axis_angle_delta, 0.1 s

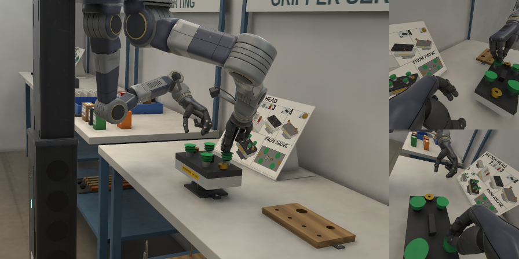R 388 -113 155, -21 16 -97, 58 81 1, 0, tips 15 42 124, 24 50 125, 6 49 123, -10 40 62, -21 39 56. L 419 163 149, -34 -49 -80, -82 58 0, 44, tips 15 -18 124, 23 -76 125, 6 -76 125, -10 -40 66, -22 -39 60. Base. Camera -358 -1336 514, 45 87 -21, 89 -45 6

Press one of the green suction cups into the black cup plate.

right position: -0.1 -0.2 -1.2; rotation: -0.84 0.17 0.52 0.7; thumb: 0.0 0.8 -0.3; index: -0.1 -0.5 -0.2; middle: 0.0 -0.1 0.0; ring: 0.0 0.0 -0.1; little: 0.0 0.1 -0.2
left position: 0.1 0.0 0.0; rotation: 0.70 0.72 0.01 0.1; gripper: 4.4; thumb: 0.0 0.0 0.0; index: 0.1 0.0 -0.1; middle: 0.0 -0.1 0.0; ring: 0.0 0.0 0.0; little: 0.0 0.0 0.0
base: 0.0 0.0 0.0
